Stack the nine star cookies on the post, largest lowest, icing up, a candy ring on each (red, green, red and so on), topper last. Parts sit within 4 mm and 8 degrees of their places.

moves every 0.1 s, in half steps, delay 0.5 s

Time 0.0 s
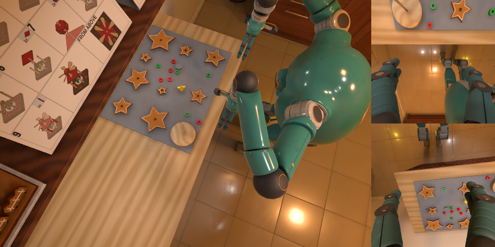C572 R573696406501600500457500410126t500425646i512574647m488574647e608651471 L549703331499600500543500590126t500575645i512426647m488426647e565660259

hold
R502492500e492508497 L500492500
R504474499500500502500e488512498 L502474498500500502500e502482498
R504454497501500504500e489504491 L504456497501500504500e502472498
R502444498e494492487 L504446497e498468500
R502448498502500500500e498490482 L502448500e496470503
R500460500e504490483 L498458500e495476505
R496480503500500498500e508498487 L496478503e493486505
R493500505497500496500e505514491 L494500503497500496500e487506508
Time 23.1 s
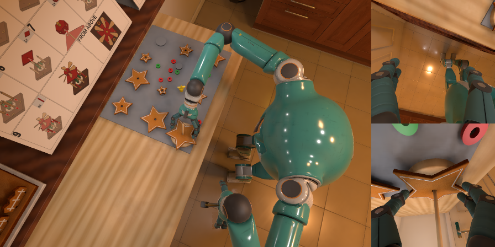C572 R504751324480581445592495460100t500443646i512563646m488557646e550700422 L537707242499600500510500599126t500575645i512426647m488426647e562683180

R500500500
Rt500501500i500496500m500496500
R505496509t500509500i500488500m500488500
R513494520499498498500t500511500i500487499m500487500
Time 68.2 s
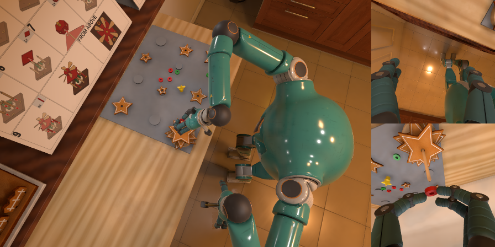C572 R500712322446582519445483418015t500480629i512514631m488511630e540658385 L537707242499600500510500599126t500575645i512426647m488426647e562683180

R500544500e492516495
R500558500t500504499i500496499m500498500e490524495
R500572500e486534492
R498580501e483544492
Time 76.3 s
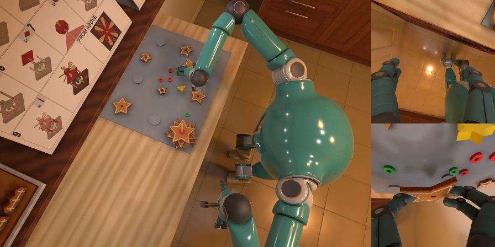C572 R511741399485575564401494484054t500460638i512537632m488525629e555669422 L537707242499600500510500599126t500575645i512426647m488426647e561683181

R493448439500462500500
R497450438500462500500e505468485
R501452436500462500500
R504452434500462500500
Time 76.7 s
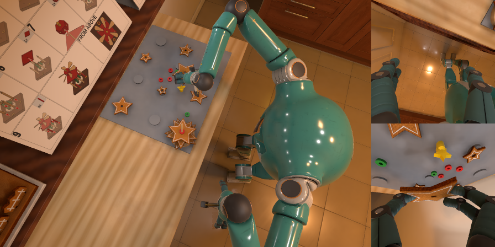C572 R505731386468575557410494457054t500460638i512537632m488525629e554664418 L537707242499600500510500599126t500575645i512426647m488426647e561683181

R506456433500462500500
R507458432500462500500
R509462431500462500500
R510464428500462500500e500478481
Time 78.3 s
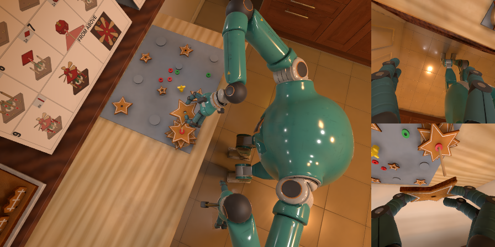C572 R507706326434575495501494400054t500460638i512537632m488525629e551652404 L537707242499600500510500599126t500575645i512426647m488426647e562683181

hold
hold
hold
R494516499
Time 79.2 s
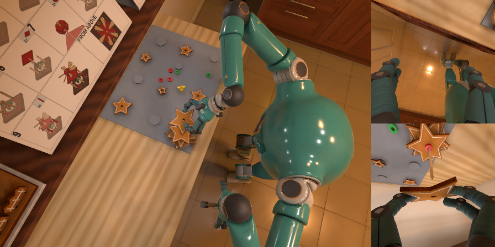C572 R505707321435575490509494401054t500460638i512537632m488525629e548654401 L537707242499600500510500599126t500575645i512426647m488426647e562683180

R500524500
R500532500
R500546500
R500558500
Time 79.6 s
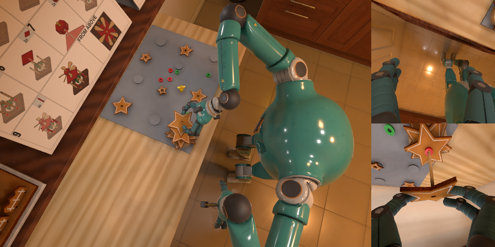C572 R504716321435575489510494401054t500460638i512537632m488525629e546657401 L537707242499600500510500599126t500575645i512426647m488426647e562683180

R500570500
R500574500e480536491
R500568500
R500556500
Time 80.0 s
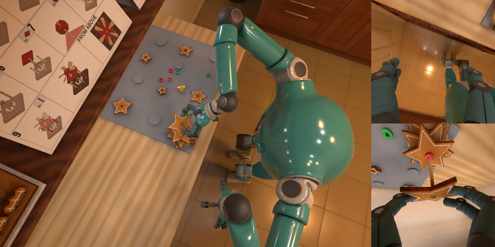C572 R504722321435575489509494401054t500460638i512537632m488525629e544661400 L537707242499600500510500599126t500575645i512426647m488426647e562683180

R500542500
R500526500
R500514500
hold
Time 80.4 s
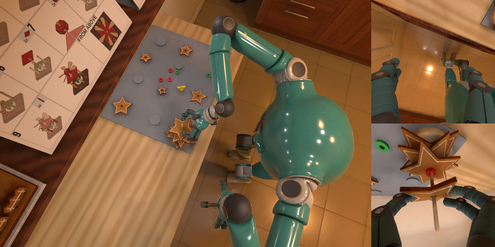C572 R504737321435575489509494401054t500460638i512537632m488525629e539669398 L537707242499600500510500599126t500575645i512426647m488426647e562683181

hold
hold
R500500500t500505499i500494498
R500502500t500499500i500499500
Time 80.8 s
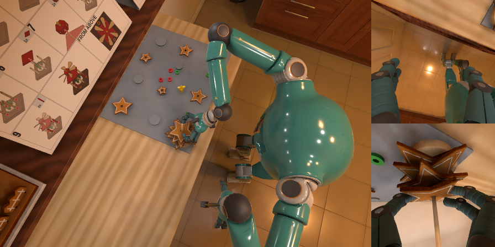C572 R504745321435575489509494401054t500460638i512537632m488525629e538674397 L537707242499600500510500599126t500575645i512426647m488426647e562683180

R500500500t500499501i500502502m500502500
R500494500t500496504i500503504m500503500
R500484500t500496505i500504506m500505501
R501476502t500494507i500506510m500511511
R508468502t500494505i500507511m500516517
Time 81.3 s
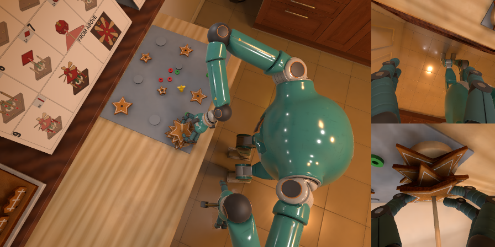C572 R504745321435575489509494401055t500459638i512537631m488525629e538674397 L537707242499600500510500599126t500575645i512426647m488426647e562683180

R515464502t500498503
R513478502i500501504m500506507
R504492500m500503503
Rt500501499m500502501
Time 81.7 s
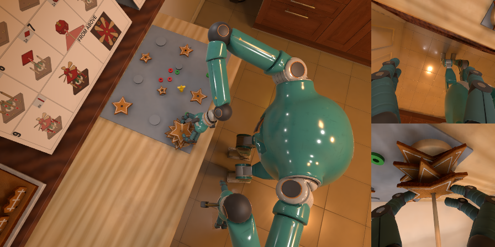C572 R504742321435575489510494401066t500454643i512543638m488531632e538672398 L537707242499600500510500599126t500575645i512426647m488426647e562683180

Rt500501499m500502501
R500498500t500499499i500495497m500494494
R502482499500496500500t500506496i500487487m500488486
R502466499501488497500t500510491i500486485m500487485
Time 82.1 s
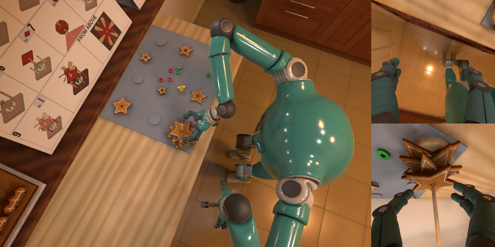C572 R506737321435575489509494401077t500451646i512547646m488544646e540669399 L537707242499600500510500599126t500575645i512426647m488426647e562683180

R508454505500476496500t500512488i500489488m500491490
R514452515499466494500t500512487i500497494e548470562
R523464530499462494500t500508495i500501501m500501500
R529482543500462493500t500500503i500499499m500498499
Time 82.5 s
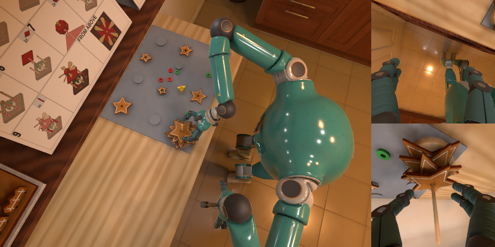C572 R506736321435575489511494401070t500453645i512541643m488539641e540668399 L537707242499600500510500599126t500575645i512426647m488426647e562683180

R533510557500460493500t500495503m500499499
R529532567500460493500t500500497i500498499
R519556568499460494500t500501497m500499500
R507572561499460494500t500504497i500497499m500497499
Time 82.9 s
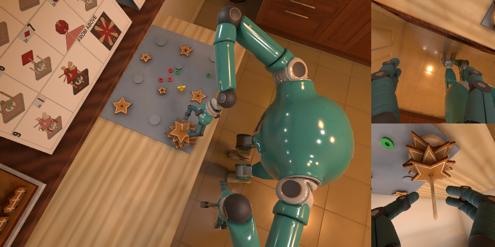C572 R509727324442578474532493406045t500468631i512531631m488530631e549663411 L537707242499600500510500599126t500575645i512426647m488426647e562683180

R490584553500460493500t500500499i500499500m500499500
R478584540500460493500t500502498i500498499m500498499
R468578524500460493500i500501500m500501500
R465564512501462494500t500501499i500499500m500499500e463534483
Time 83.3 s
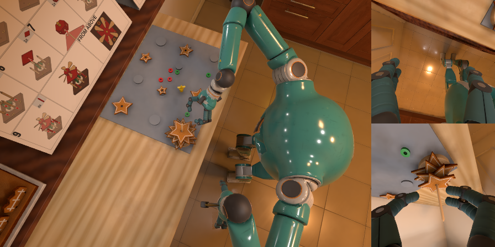C572 R516735338458580457560489421045t500467632i512530631m488529630e565668430 L537707242499600500510500599126t500575645i512426647m488426647e562683180

R470550505501472497500i500501501m500502501e465526482
R478538499499482498500
R489522497
hold
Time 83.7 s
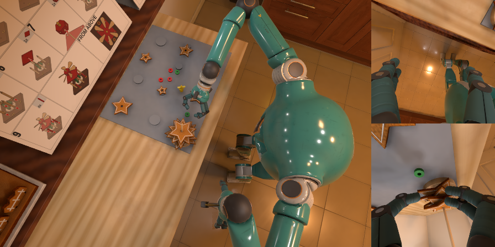C572 R512750345474581448577485439042t500469630i512528630m488528630e567677434 L537707242499600500510500599126t500575645i512426647m488426647e562683180

hold
hold
R504508502t500510500i500491500m500491500
R507518503t500513500i500488500m500488500
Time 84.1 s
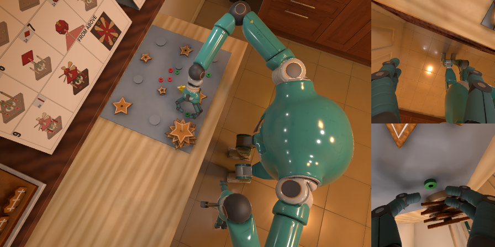C572 R508759345484582444585483451043t500469630i512529631m488529631e561682431 L537707242499600500510500599126t500575645i512426647m488426647e561683181

R506518501i500488500m500488500
R502510499t500508500i500494500m500495500
R500504500t500505500i500495500m500495500
Rt500494499i500499499m500499499
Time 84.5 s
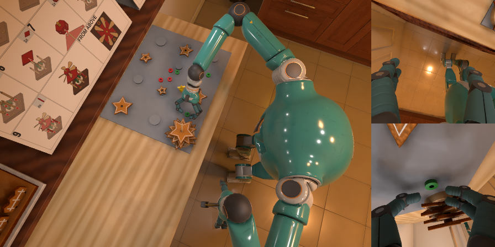C572 R508759346484582445585483451040t500471630i512528631m488528631e561682431 L537707242499600500510500599126t500575645i512426647m488426647e561683181

Rt500495498i500497498m500498499
Rt500497497i500496497m500498498
Rt500504498i500493499m500495499
Ri500495499m500495499
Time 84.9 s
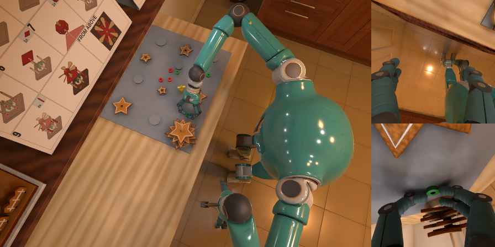C572 R508762346484582444585483451019t500482631i512518631m488518631e561683431 L537707242499600500510500599126t500575645i512426647m488426647e561683181

hold
Rt500504499i500495499m500497500
Rt500504499
R499492498m500498500
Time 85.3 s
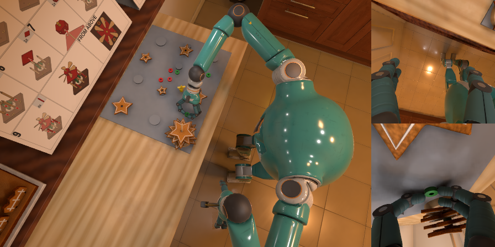C572 R508762346484582445585483450019t500479628i512514629m488515629e561683431 L537707242499600500510500599126t500575645i512426647m488426647e561683181

R497480499t500505498i500494498
R497462499m500498500
R498446497500502500500t500506498i500493498
R497426492500506500500t500505498i500494498
R497414488500508500500t500504498m500501500e511454495
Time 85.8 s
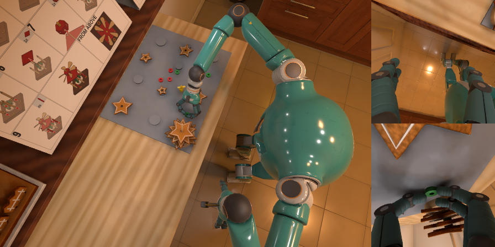C572 R508762346484582445585483451015t500480629i512514630m488510629e561683431 L537707242499600500510500599126t500575645i512426647m488426647e561683181

R495406480500508500500t500503499i500495498m500501501
R491402470500508500500t500502499m500502501
R489402460502508499500i500496499
R488404454500508500500t500502499
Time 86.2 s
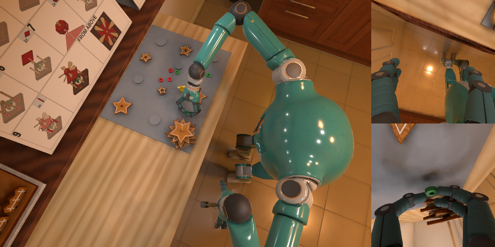C572 R508752345483582445585483449013t500481630i512514631m488509629e563679432 L537707242499600500510500599126t500575645i512426647m488426647e561683181

R486410447500508500500e480456463
R486420443500506500500t500501499e475456456
R487444440500506500500e472466454
R485468441499508498500m500501500e470476455
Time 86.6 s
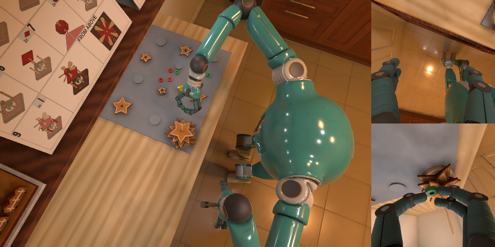C572 R506732340480582446581483444014t500480630i512513631m488510630e563669429 L537707242499600500510500599126t500575645i512426647m488426647e562683181

R486488450
R490498461498502501500i500498499
R495504480
hold
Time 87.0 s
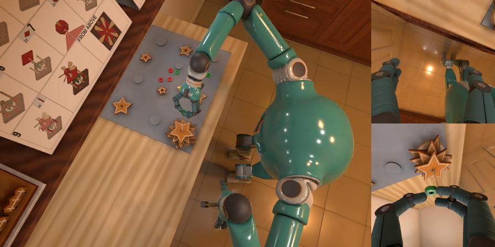C572 R503714329477582448578484440015t500480630i512513631m488510630e558661420 L537707242499600500510500599126t500575645i512426647m488426647e561683181

hold
hold
hold
hold
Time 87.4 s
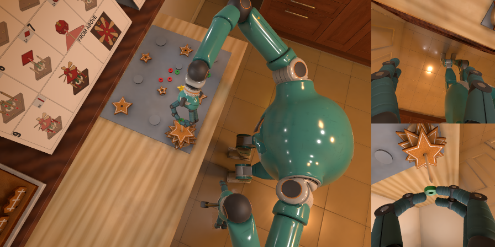C572 R501711319476582448576483438015t500479630i512513631m488511630e553659414 L537707242499600500510500599126t500575645i512426647m488426647e562683181

R506512501
R508522502
R506524501
R503522501
R500530500
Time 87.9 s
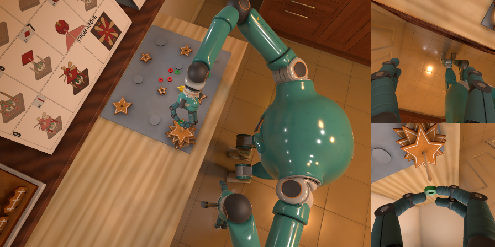C572 R500711319475582448576483437015t500479630i512513631m488511630e553659414 L537707242499600500510500599126t500575645i512426647m488426647e562683180

R500542500e493508497
R500562500
R500574500
R500582500
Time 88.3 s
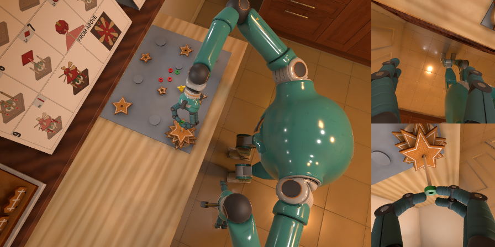C572 R502715319475582448576483437015t500479630i512513631m488511630e553661414 L537707242499600500510500599126t500575645i512426647m488426647e562683180

R499572498e483526492
R500558500e488516491
R500538500
R500518500
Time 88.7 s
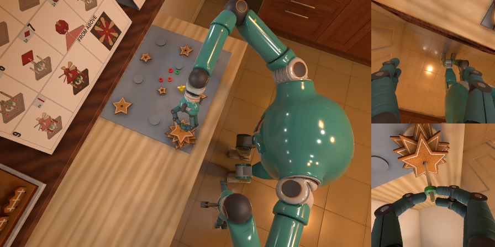C572 R502729319475582448576483437015t500479630i512513631m488511630e551665414 L537707242499600500510500599126t500575645i512426647m488426647e562683180

hold
hold
R500502500i500498499
Rt500501500i500499500
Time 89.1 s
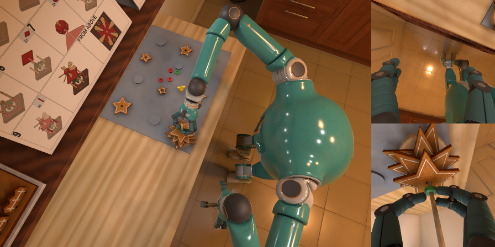C572 R502740319475582448576483438015t500479630i512513631m488511630e548669413 L537707242499600500510500599126t500575645i512426647m488426647e562683181

R498496501t500499500i500501500m500501500
R501488502t500497500i500502500m500503500
R506478510500502500500t500496500i500504500m500504500
R515472521500506500500t500494499i500509499m500510500
R528468537501516502500t500488500i500516499m500517500
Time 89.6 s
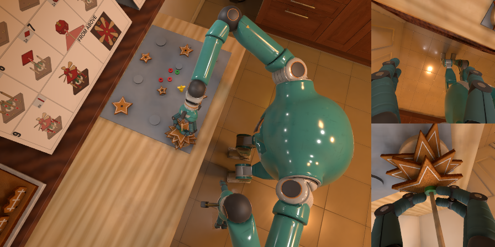C572 R502742319475582448576483437015t500479630i512513631m488511630e548670413 L537707242499600500510500599126t500575645i512426647m488426647e562683181

R536470551502526503500t500487506i500522509m500523510
R531478561500532504500t500480515i500524515m500525516
R514488569500536504500t500477514i500525514m500525514
R487500574502536503500t500484509e541492531
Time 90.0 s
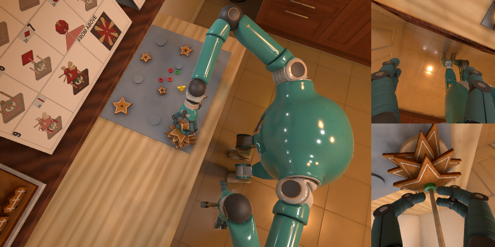C572 R503738321474582448575483436023t500476630i512517631m488515630e550668416 L537707242499600500510500599126t500575645i512426647m488426647e562683181

R460506572502536503500m500509502e524500520
R437510565503536505500e505508509
R419514559503538505500e488510496
R409518547501536506500
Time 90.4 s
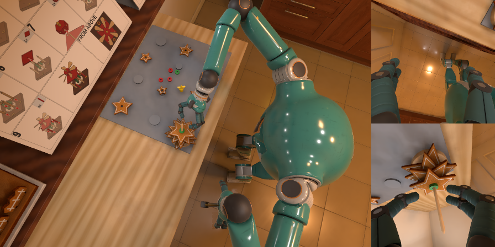C572 R508733332463581455562486423065t500458640i512541642m488540642e561664425 L537707242499600500510500599126t500575645i512426647m488426647e562683180

R403518537501536506500
R399520530500536504500
R399520523500536504500
R397522516501536506500e441520442
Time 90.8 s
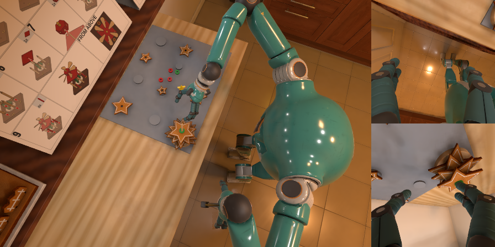C572 R498735347450580468539489409089t500446646i512553647m488553646e563665427 L537707242499600500510500599126t500575645i512426647m488426647e562683180

R396524510503538505500e439518432
R397526505503536505500
R397528500501536506500
R397530498501538506500
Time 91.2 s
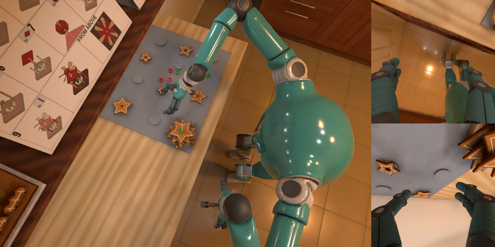C572 R477739356441579484514490401089t500446645i512553647m488553646e554669420 L537707242499600500510500599126t500575645i512426647m488426647e562683181

R403530494501538506500
R415530489501536506500
R430526489501532506500
R447522490503522505500
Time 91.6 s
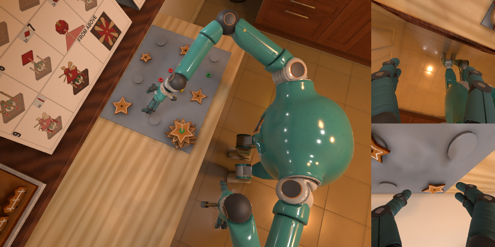C572 R455744358436577502487492401089t500446645i512553647m488553646e541675404 L537707242499600500510500599126t500575645i512426647m488426647e562683181

R464518494502512503500
R481510495
hold
R500500500500500500500
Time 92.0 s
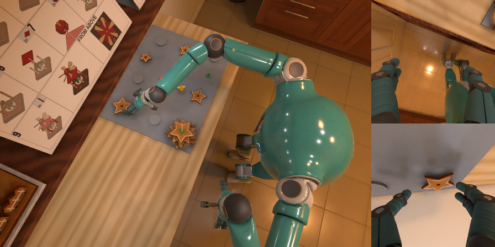C572 R435751357436574520461492408089t500446645i512553647m488553646e531687383 L537707242499600500510500599126t500575645i512426647m488426647e561683181

R500500500
hold
R499502498t500504500i500496500m500495500
R502514499500502500500t500512495i500488496m500487495
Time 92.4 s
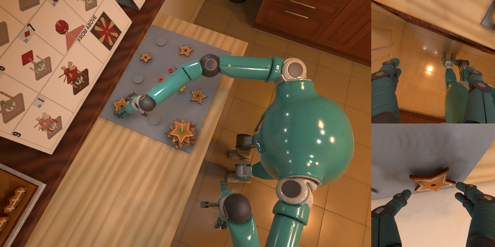C572 R428754357437573526454492412089t500446645i512553647m488553646e530692375 L537707242499600500510500599126t500575645i512426647m488426647e562683181

R502528499e499510491
R502528499t500509495i500487490m500486488
R498518501t500506494i500487487m500487488
R495512503t500512489i500489488m500489490
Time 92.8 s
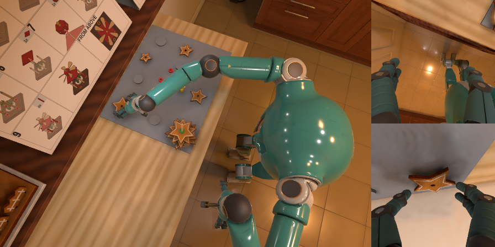C572 R428754357437573526454492412088t500447645i512552647m488552646e530693374 L537707242499600500510500599126t500575645i512426647m488426647e562683180

R493512504i500494496m500492495
R494508501t500507500i500502504m500503503
Rt500501506i500498504m500503504
Rt500501507i500493502m500502503
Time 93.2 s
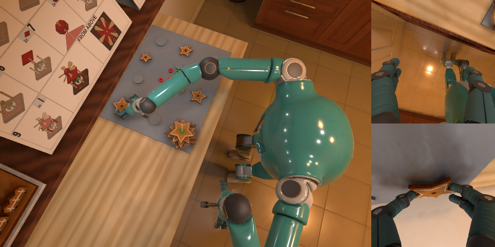C572 R429759357437573527453492412058t500460640i512535637m488534636e529695373 L537707242499600500510500599126t500575645i512426647m488426647e561683181

Ri500491499
Rt500505497i500491495m500496496
R501492502
R504482502
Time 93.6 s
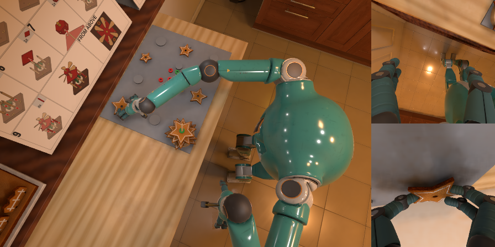C572 R428760357437573527453492412052t500465636i512538636m488531634e529697372 L537707242499600500510500599126t500575645i512426647m488426647e561683181

R511460495t500507494i500492494m500498497
R525450487i500492495
R544436475500502500500
R557432467e513424529
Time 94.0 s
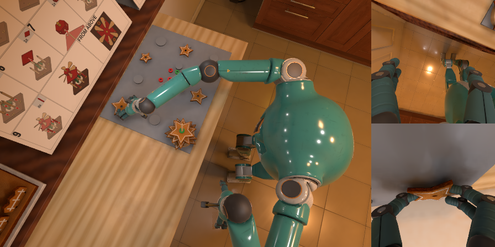C572 R428759357437573527453492412050t500463637i512535634m488527631e529697372 L537707242499600500510500599126t500575645i512426647m488426647e561683181

R567426461e517422527
R574426459500502500500e516432523
R574426457e517436516
R571426456499502498500e518438503
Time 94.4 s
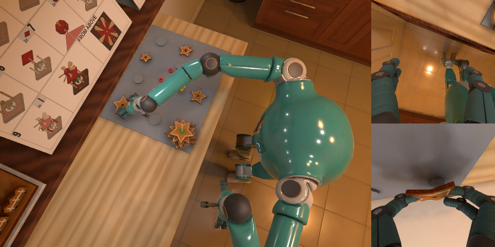C572 R433750354437573527453492412049t500464634i512535631m488526629e530687377 L537707242499600500510500599126t500575645i512426647m488426647e561683181

R574422457
R577428457499502498500
R579430456
R584436457502504499500
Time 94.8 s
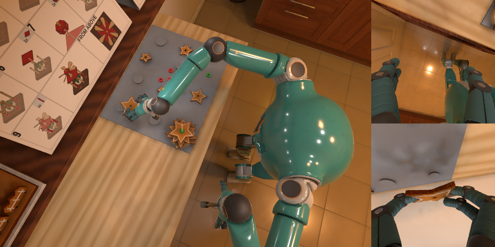C572 R448734346437573528452492413049t500464633i512535631m488526629e534672382 L537707242499600500510500599126t500575645i512426647m488426647e561683181

R589446457e522450486
R595458456e521454485
R600474457499502498500e518462484
R599490462e515470479
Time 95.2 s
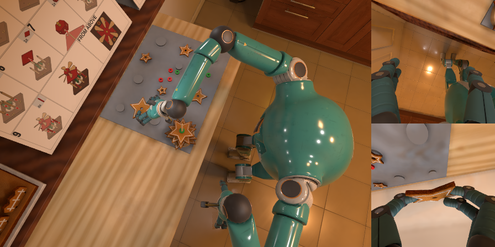C572 R464718336437573528451491413049t500464633i512535631m488526629e538660383 L537707242499600500510500599126t500575645i512426647m488426647e561683181

R588498467
R576502472500502500500
R559506478
R542504484
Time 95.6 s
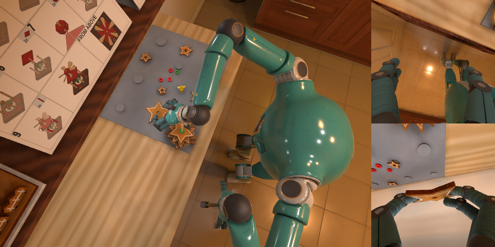C572 R485709327438573529450492414049t500464633i512535631m488526629e543650380 L537707242499600500510500599126t500575645i512426647m488426647e562683180

R521502492
hold
hold
hold
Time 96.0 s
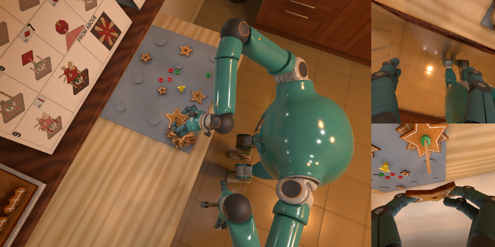C572 R501709321438573530449492414049t500464633i512535631m488526629e545646376 L537707242499600500510500599126t500575645i512426647m488426647e562683181

R500514500499498498500
R500528500500496500500
R498534501
R498532501500498500500
R500528500e495508496
